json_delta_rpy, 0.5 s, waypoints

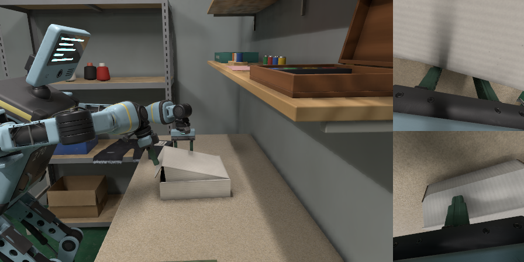R 579 -48 123, 32 0 -95, 0 100 0, 0. L 688 132 87, 1 -8 -100, -100 -2 0, 60. Base. Camera 736 -1146 561, 1 96 -27, 100 -1 -1

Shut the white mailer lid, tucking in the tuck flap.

{"right": {"position": {"x": -22.5, "y": -0.6, "z": 20.3}, "rotation": {"roll": -4.8, "pitch": -1.3, "yaw": 9.8}, "grip": 0.13}, "left": {"position": {"x": 0.1, "y": 0.0, "z": -10.9}, "rotation": {"roll": 0.3, "pitch": 0.4, "yaw": 0.0}}}
